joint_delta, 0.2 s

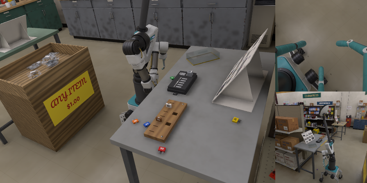R joints 27 -7 -95 134 32 -107 96, 41 270 644, -41 39 -82, 88 40 -26, 90, tips 0 -51 200, 45 26 199, -44 26 200. Torso joints 141. Base. Camera 1035 -1349 1636, -53 64 -55, 82 55 -15

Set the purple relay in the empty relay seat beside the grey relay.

R496497497499488493494500t500500500i500500500m500500500 T492 B500500500
